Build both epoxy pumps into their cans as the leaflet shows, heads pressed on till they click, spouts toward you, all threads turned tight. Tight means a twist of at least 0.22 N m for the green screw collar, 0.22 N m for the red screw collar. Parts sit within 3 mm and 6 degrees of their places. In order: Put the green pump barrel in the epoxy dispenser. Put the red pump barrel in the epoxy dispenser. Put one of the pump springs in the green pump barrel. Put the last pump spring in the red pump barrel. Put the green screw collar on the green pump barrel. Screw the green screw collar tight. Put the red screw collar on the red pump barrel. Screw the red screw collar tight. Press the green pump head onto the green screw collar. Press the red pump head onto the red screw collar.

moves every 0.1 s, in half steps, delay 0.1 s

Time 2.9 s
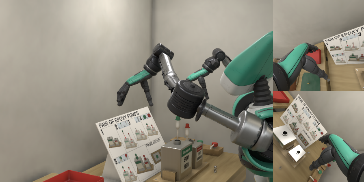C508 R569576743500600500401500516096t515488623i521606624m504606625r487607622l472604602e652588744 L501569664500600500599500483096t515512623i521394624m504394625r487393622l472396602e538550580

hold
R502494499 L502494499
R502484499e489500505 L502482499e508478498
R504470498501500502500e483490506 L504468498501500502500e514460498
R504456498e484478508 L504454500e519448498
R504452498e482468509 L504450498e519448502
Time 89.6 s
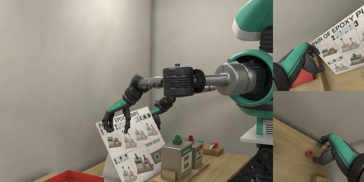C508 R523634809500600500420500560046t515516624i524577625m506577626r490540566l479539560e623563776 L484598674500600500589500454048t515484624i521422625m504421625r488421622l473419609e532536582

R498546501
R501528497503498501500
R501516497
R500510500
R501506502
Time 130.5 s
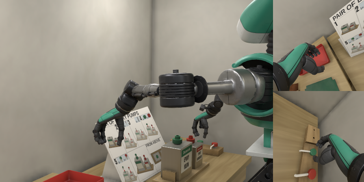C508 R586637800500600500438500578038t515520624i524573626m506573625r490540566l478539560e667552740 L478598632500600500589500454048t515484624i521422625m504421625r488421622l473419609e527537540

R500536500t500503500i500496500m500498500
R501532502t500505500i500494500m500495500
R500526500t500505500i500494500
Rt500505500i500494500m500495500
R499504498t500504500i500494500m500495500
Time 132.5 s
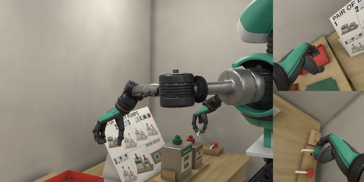C508 R584627795500600501427499568023t515527624i525565626m506565625r490541558l478540553e670548740 L478598632500600500589500454048t515484624i521422625m504421625r488421622l473419609e527537540

R465448423497462499500t504531488i497482493m500486494
R463452418497462499500r500501499l500501499
R461458414498460501500r500502499
R463462414500460500500i496483494
R460466413498462501500
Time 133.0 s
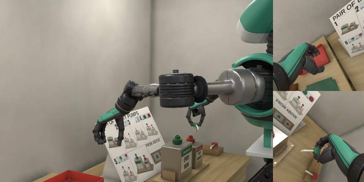C508 R575614774500600501407499538022t514527624i526564626m507564625r490543556l478542551e674542739 L478598632500600500589500454048t515484624i521422625m504421625r488421622l473419609e527537540

R460468413498462501500
R459470411497462499500
R459472411499462498500
R458474409500462500500
R458476409498462501500
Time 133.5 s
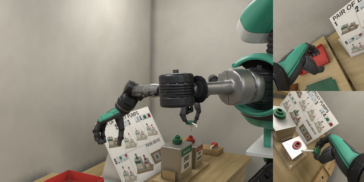C508 R565606750500600501400500503022t514527624i525564626m507565625r490543556l478542551e672543739 L478598632500600500589500454048t515484624i521422625m504421625r488421622l473419609e527537540

R459476411498462501500
R461478410498462501500t506531488
R460480408500462500500e450520511
R458480409499462498500e441524511
R458480409499462498500
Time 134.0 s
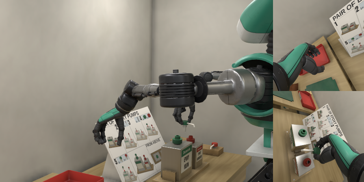C508 R555600725500600501405500468022t516527624i525564626m507564625r490543556l478542551e663549742 L478598632500600500589500454048t515484624i521422625m504421625r488421622l473419609e527537540

R460484413498464501500
R465484423498468501500
R472488438500474500500
R480492454500482500500
R488496470498488501500
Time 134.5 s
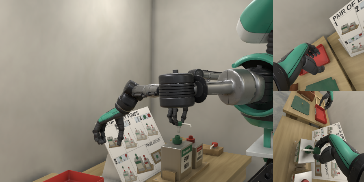C508 R546596705500600501418500442022t516527624i525564626m507564625r490543556l478542551e646556742 L478598632500600500589500454048t515484624i521422625m504421625r488421622l473419609e527537540

R494496483498494501500
R496498491500496500500
R497498495
hold
hold
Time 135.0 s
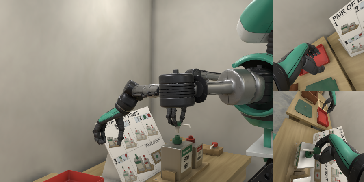C508 R545596701500600500421500438022t516527624i525564626m507564625r490543556l478542551e642558742 L478598632500600500589500454048t515484624i521422625m504421625r488421622l473419609e527537540

hold
R502504499
R504510498500504500500
R504512498
R502512499
R502512499
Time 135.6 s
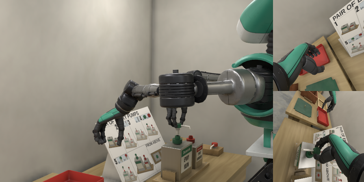C508 R545598701500600500420500440022t516527624i525564626m507564625r490543556l478542551e643558742 L478598632500600500589500454048t515484624i521422625m504421625r488421622l473419609e527537540

R500510500
R500510500
R500510500
R502508499
R502504499
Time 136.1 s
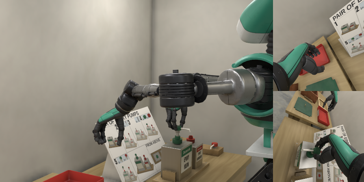C508 R545601701500600500420500440022t516527624i525564626m507564625r490543556l478542551e643559741 L478598632500600500589500454048t515484624i521422625m504421625r488421622l473419609e527537540

hold
hold
R500512500t504533487i496481493m499486494
R502520499
R502528499
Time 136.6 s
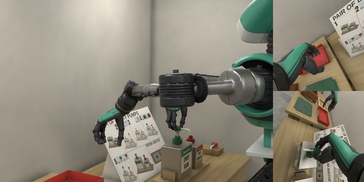C508 R545601701499600500420500440022t516527624i525564626m507564625r490543556l478542551e643559741 L478598632500600500589500454048t515484624i521422625m504421625r488421622l473419609e527537540

R502536499
R503534501
R503538501t504534486m499486494
R501538502
hold
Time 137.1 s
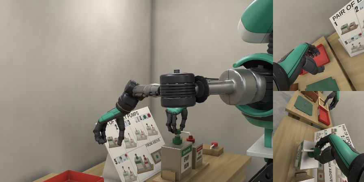C508 R545605700498600500420499440022t514526624i524563625m506564624r490543556l478542551e644560741 L479598632500600500589500454048t515484624i521422625m504421625r488421622l473419609e527537540

hold
R501516502
R501508502t503526491i498487496m500489496
R500504500t501509498i499495499m500496499
R500500500t500499500i500501500m500501500
Rt500499500
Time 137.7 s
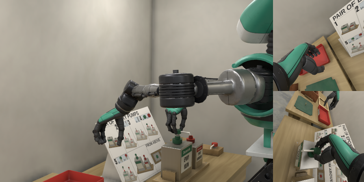C508 R545604701500600500420500440023t514526624i525564626m506564624r490543556l478542551e643560741 L478598632500600500589500454048t515484624i521422625m504421625r488421622l473419609e527537540

R503500501t500499500i500502500m500502500
R503488501t500498500i500502500m500502500
R501476502t500495500i500507500m500506500r500499501l500499501e500484504
R503466505500504500500t501495500i499508499m500508500r500499502
R509464514500510500500t501497500i499506499m500506500r500498506l501498505
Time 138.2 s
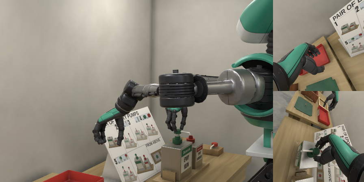C508 R545601701500600500420500440033t514521624i525570626m506569625r490543556l478541551e643559741 L478598632500600500589500454048t515484624i521422625m504421625r488421622l473419609e527537540

R525474534500518500500i499502500m500502501r500499504l501499504
R540490556500526500500r500498507
R550502571500532500500l501499503
R553510579500536500500r500499505
R557516581500536500500t500501500l500499503
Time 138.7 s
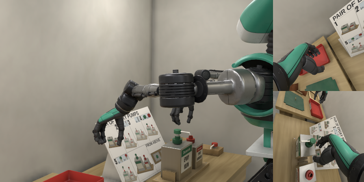C508 R554598714500600500409500459039t515520624i523573625m506573626r490540564l479539557e655552742 L478598632500600500589500454048t515484624i521422625m504421625r488421622l473419609e527537540

R557518581500536500500
R556522580500538500500
R556524580500538500500l500501501
R554526580500538500500
R554528580502538499500
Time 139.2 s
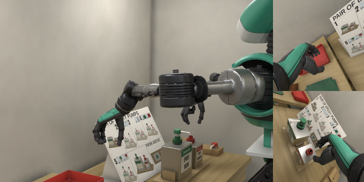C508 R568603736499600500400499493038t515520624i523573625m506573626r490540566l478539559e674541739 L478598632500600500589500454048t515484624i521422625m504421625r488421622l473419609e527537540

R555530578502538499500
R555530578500536500500
R555532578500536500500
R553532579500538500500
R552534577502538499500
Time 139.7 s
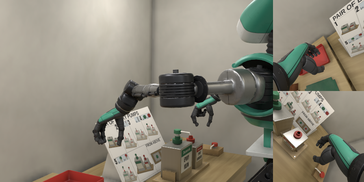C508 R582612758499600500404499527038t515520624i523573625m506573626r490540566l478539560e682533734 L478598632500600500589500454048t515484624i521422625m504421625r488421622l473419609e527537540

R552536577502538499500
R552540575500538500500
R551542573500538500500
R550546571502536499500
R546548569502536499500
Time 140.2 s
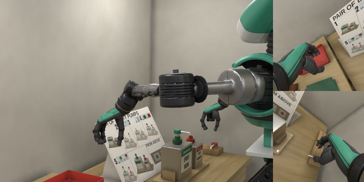C508 R596622778499600499419500559038t515520624i523573625m506573626r490540566l478539560e683532734 L478598632500600500589500454048t515484624i521422625m504421625r488421622l473419609e527537540

R538548555500532500500
R528544540502526499500
R518534524502518499500
R509524514502510499500
R503516505500506500500
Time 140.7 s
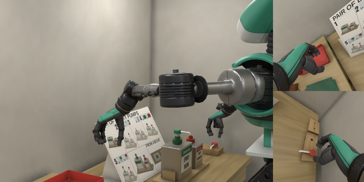C508 R603634790500600500435500576038t515520624i523573625m506573626r490540566l478539560e680537736 L478598632500600500589500454048t515484624i521422625m504421625r488421622l473419609e527537540

R501508502500504500500
R500504500
hold
R500500500
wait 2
R500508500
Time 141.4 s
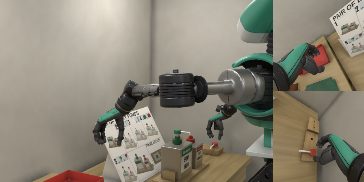C508 R603636791500600500437500578038t515520624i523573625m506573626r490540566l478539560e679539736 L478598632500600500589500454048t515484624i521422625m504421625r488421622l473419609e527537540

R499520498
R499530498
R500536500t500502500i500497500m501497500
R500534500t500504500i500495500m501494500
R502524499t500504500i500495500
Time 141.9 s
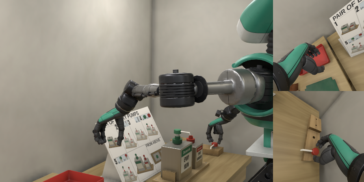C508 R603643790500600500437500578036t515521624i523572625m506572626r490540566l478539560e677542737 L478598632500600500589500454048t515484624i521422625m504421625r488421622l473419609e527537540

R499512498t500504500i500495500m500494500
Rt500504500i500495500m500494500
Ri500495500m500494500
Rt501500500i500499500m500498499
Rt501512497i499495498m499494497r500500498l500500499
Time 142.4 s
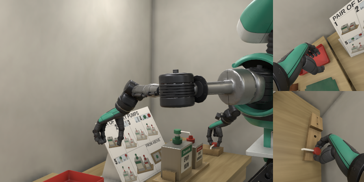C508 R603645790500600500437500578026t515524625i524566626m507565626r490540566l478539560e676544738 L478598632500600500589500454048t515484624i521422625m504421625r488421622l473419609e527537540

R502500499t502524493i499490497m499489495r500500497l501500497
Rt503532488i498485495m499485493
Rt503530489r500500497
R500496500t503530489i498484495m499484493r500500497l501500498
R500486500l500500498
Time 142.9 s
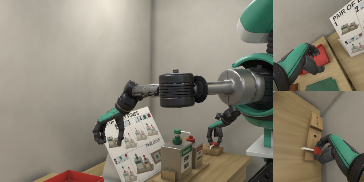C508 R603645790500600500437500578023t515527624i524565625m506565625r491540563l479539557e676544738 L478598632500600500589500454048t515484624i521422625m504421625r488421622l473419609e527537540

R500474500t502529489r500500497l500500498
R500460500500498500500r500500497l500500498
R499452498500492500500
R495444494499480498500r499501497l500501498
R490440489499470498500
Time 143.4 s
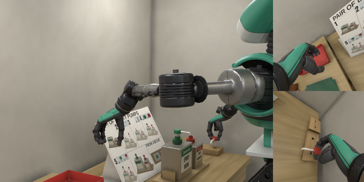C508 R603636790500600500434500575022t515527624i524564625m505564625r491540559l479539554e679540737 L478598632500600500589500454048t515484624i521422625m504421625r488421622l473419609e527537540

R485442478500466500500
R479444470500464500500r500501499l500501499e517482490
R473450462500462500500
R468454457498462501500
R467462454498462501500r500502499l500501499
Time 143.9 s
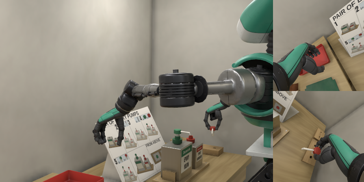C508 R598621783500600501413500550022t515527624i524564625m505564625r490541557l478541552e683533734 L478598632500600500589500454048t515484624i521422625m504421625r488421622l473419609e527537540

R465466455500462500500
R463470451500464500500
R464474448497464499500
R462476449498462501500
R462478449500462500500
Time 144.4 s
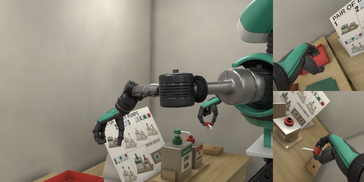C508 R589613769500600500402500518022t515527624i524564625m505564625r490543556l478542551e684533734 L478598632500600500589500454048t515484624i521422625m504421625r488421622l473419609e527537540

R461482446500464500500
R459482447498464501500
R460484448498464501500
R461486448500462500500
R461488446500462500500
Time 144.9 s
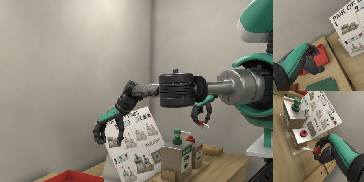C508 R579608755500600500401500484022t515527624i524564625m505564625r490543556l478542551e680537736 L478598632500600500589500454048t515484624i521422625m504421625r488421622l473419609e527537540

R460490444499464498500
R460490444499464498500
R461492446498464501500
R463492451498468501500
R468494457498472501500
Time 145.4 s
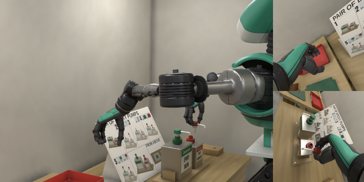C508 R569605740500600500413500451022t515527624i524564625m505564625r490543556l478542551e671544740 L478598632500600500589500454048t515484624i521422625m504421625r488421622l473419609e527537540

R478496468500478500500
R486498480500486500500
R492498488500492500500
R494498492t502530489i497484494m500485494
R496500497500498500500
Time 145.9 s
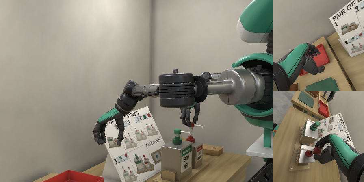C508 R564605734500600500421500439022t515527624i524564625m505564625r490543556l478542551e664548741 L478598632500600500589500454048t515484624i521422625m504421625r488421622l473419609e527537540

R499500498
hold
hold
hold
R501504497500498500500
R503510496500496500500
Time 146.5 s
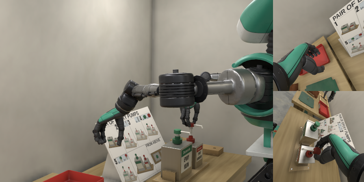C508 R564605733500600500421500438022t514527624i524564625m506564626r490543556l478542551e663548742 L478598632500600500589500454048t515484624i521422625m504421625r488421622l473419609e527537540

R503512496
R501510497
R500510500
R500510500
R500512500
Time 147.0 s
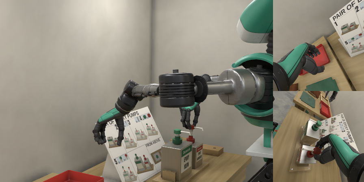C508 R564608733500600500422500437022t514527624i524564625m506564626r490543556l478542551e663549741 L478598632500600500589500454048t515484624i521422625m504421625r488421622l473419609e527537540

R500512500
hold
hold
hold
R499510498t503532488i497483494m500484493
R500518500
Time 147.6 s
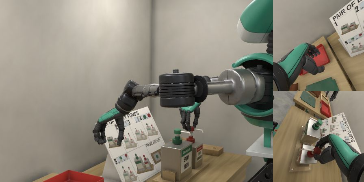C508 R564610733500600500422500437022t514527624i524564625m506564626r490543556l478542551e663550741 L478598632500600500589500454048t515484624i521422625m504421625r488421622l473419609e527537540

R502526499
R500530500
R502532499
R502536499t505533487i498484494m499483492
R502528499
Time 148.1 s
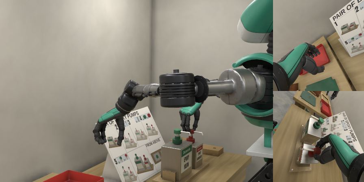C508 R564613733499600501422500437022t514527624i523564625m507564625r490543556l478542551e662551741 L478598632500600500589500454048t515484624i521422625m504421625r488421622l473419609e527537540

hold
R502526499
hold
R502524499
R502516499
R502508499t503526492i499489497m499488496
R502504499t501509498i500496499m500496499
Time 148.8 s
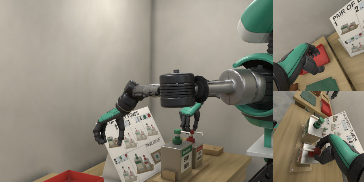C508 R564614733499600501422500437022t514526624i523563624m506563624r490543556l478542551e662551741 L478598632500600500589500454048t515484624i521422625m504421625r488421622l473419609e527537540

R502500499t500499500i500501500m500500499
Rt500498500m500501500
R502500499t500498500i499502500m500501500
R502490499t500498500i500502500m500502500
R502476499t501496500i500506500m501507500r500499501l500499501
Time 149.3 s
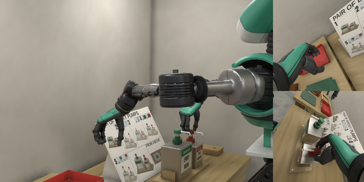C508 R564613733500600500422500437027t513523624i523565625m506565625r490543556l478542551e662551741 L478598632500600500589500454048t515484624i521422625m504421625r488421622l473419609e527537540

R501464502500504500500i500507500m501508499r500499502l500500503
R502458504500510500500t501498500i500505500m500506500r500498506l500499504
R511454508500522500500i501503500r500499504l501498506
R520452515500530500500r500497504
R528454522500534500500r500498503l500499502
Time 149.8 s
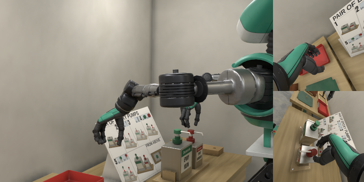C508 R565604733500600500417500444038t514520624i523572625m506573625r490541561l478541555e666547741 L478598632500600500589500454048t515484624i521422625m504421625r488421622l473419609e527537540

R534458528500536500500r500499503l500500502
R537464531500536500500r500500502
R540468532500536500500
R540472532500536500500r500501501
R537476531500532500500r500501501l501499501e542472476
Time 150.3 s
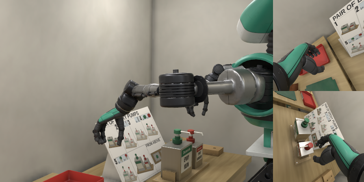C508 R574594741500600500404500473039t514520624i524573625m506574625r490539564l478540559e679536737 L478598632500600500589500454048t515484624i521422625m504421625r488421622l473419609e527537540

R528482522500524500500r500501501
R518488514500514500500r500500501
R508496507500506500500
R502498504500502500500
hold
